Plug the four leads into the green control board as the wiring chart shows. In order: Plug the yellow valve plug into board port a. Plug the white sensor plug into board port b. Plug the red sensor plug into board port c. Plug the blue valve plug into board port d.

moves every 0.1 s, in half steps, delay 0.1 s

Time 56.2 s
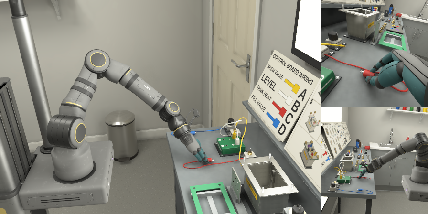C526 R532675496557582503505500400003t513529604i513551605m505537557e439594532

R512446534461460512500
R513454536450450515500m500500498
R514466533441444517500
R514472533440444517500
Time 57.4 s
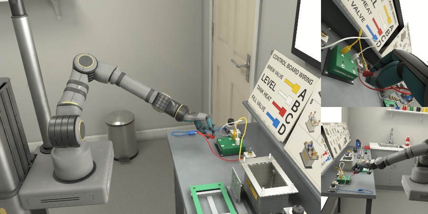C526 R538660511545583467581447475003t513529604i514551605m506538552e425601541

R515494526442444518500e470650554
R515496526442442518500e484632536
R515498528442440518500e505584515
R517500527441440517500e515536504
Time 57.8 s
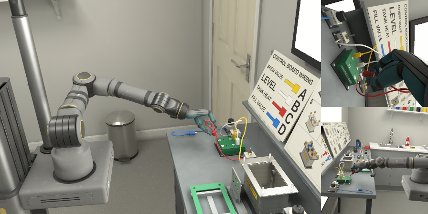C526 R540659516548575455587457522003t513529604i514551605m506538552e420623550

R520504524441442517500e526508499
R524508522442444518500e535488495
R530514517448450516500e542476491
R536522512458458513500e548474489
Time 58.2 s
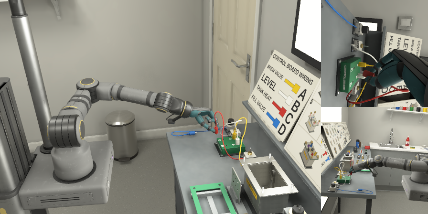C526 R544659521558563449575482563003t513529604i514551605m506538552e424627550

R536524501473472508500e545474488
R530522493e539480488
R518514491e525488493
Re512496497
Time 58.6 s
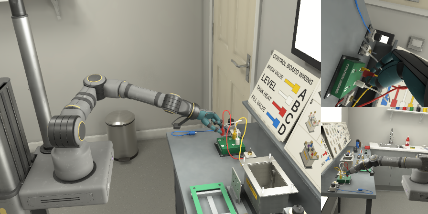C526 R550663522564557449562500579003t513529604i514551605m506538552e431623548

hold
hold
hold
R498502496505502497500t501512496i501488496e497494499
R496504497508504498500e499492498
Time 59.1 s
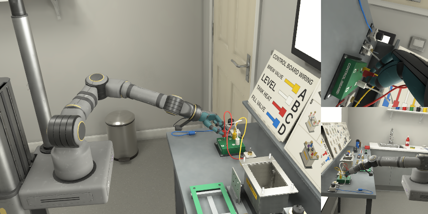C526 R551664521564557449562500579003t513529604i514551605m506538552e433622548

R496508497508504498500i502487495e499490498
R499512498e499490498
R501514497502502499500e501490497
R501510497t501513496i502488496e501490497
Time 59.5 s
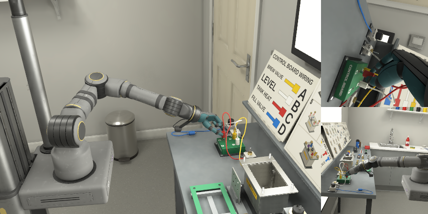C526 R550665521564558450563497577003t513529604i513550605m506538552e432621547

R501506497
hold
hold
hold
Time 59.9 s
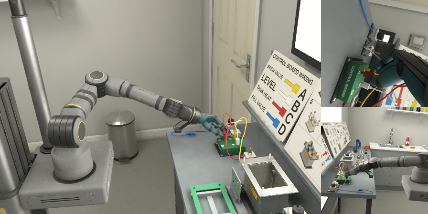C526 R550666521564558450564496577003t511529604i513551605m506538552e433619547

hold
R501504497t504518493i503481492m500500501
Rt505519492i504480491e499492498
R500506496t505520492i504479491
Re502482495
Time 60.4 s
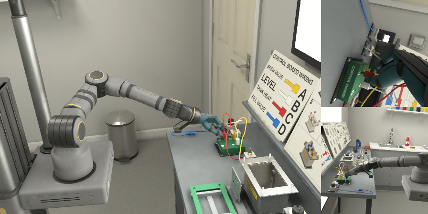C526 R550666521564558450564496577002t511530604i513551605m506538553e433619547

R500508496
R501510497e505486496
R501512497e507494497
R503512496e509494496
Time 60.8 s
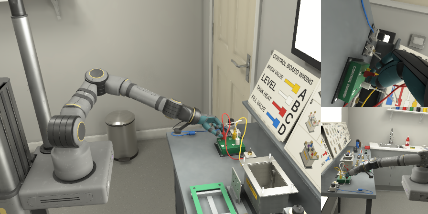C526 R550667521564558450564496577002t511530604i513551605m506538553e433617546

Re505498497
hold
R502510495
hold
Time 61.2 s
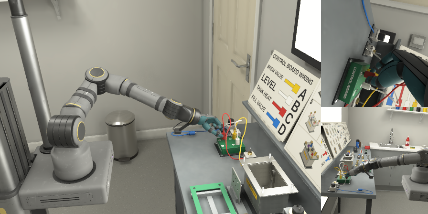C526 R550667522564558450564496577002t510530604i513551605m506538553e434615546

hold
R503504496t505515495i503484494
R501500497t502505499i501494499
R503498496504500509500t500499500i500501500
R503496496510500517500t500499500
R506488495521498530500t500498500i499501500
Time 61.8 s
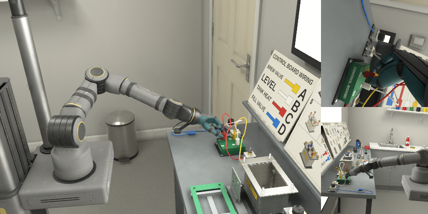C526 R550667522564559450564496577003t510529604i513552606m506538553e434614545

R508480494528496540500t501498500i500502500e556382407
R512468492536494547500t501497500i500503500e563396395
R514464491537494551500
R509472491535496550500t500499500i500500499
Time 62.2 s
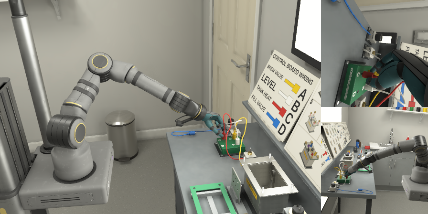C526 R551665521550578462563498578008t511526604i513555606m506538553e443596532

R506482490527498543500t500499500m500499502
R503492492517500527500t501498500i499500500m500499504
R500496496509500514500m500500505
R499500498t502498500
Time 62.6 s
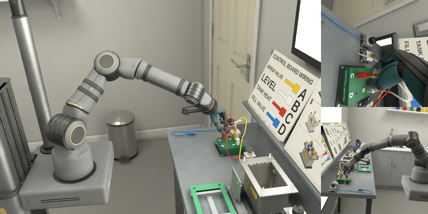C526 R552661521529593478562500579009t511525604i513555605m506537555e451594523

Rm500500503
hold
Rm500500502
Rt500502501i500497500m500500503
R499502498t500504500i501495500
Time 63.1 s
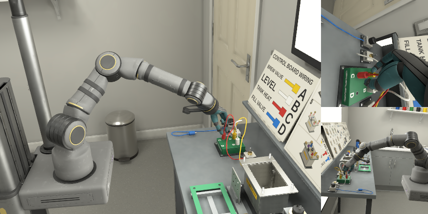C526 R551661521527594479562500579011t513523604i512556605m506537560e452594523

R500502500t500504500i501495500
R500504500t500505500i501495500
Ri500495500
R501504497t500504500
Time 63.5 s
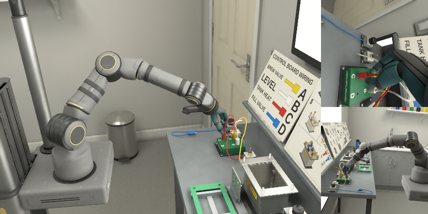C526 R551662521527594479562500579003t513528604i513550606m506537562e452594523

R501506497t500502499i500497499
R500510496t501509497i502491496m500500499
R498514496t500501500i500498500m500500501
R498518496t500507498i501492498m500500499
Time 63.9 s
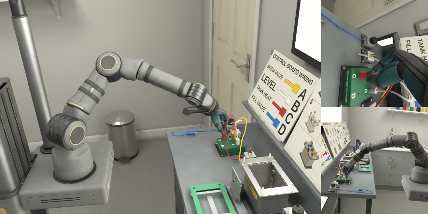C526 R552663521527594479562500579000t513532603i514545604m506537561e452595523

R500526496t502514495i503485494m500500497
R502530495t502518493i504482491
R502528495t502514494i503484492m500500497
R500524496t501512496i502487495m500500497
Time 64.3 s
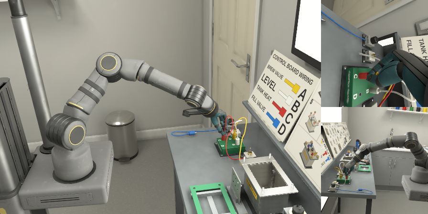C526 R552664521528594480562499579000t513533604i514544605m506537559e452595523

Rt501509497i502489496
R500512496t501508497i502491496m500500497
R500502496t501506498i501493497
R500500496t501504499i501495498m500500498
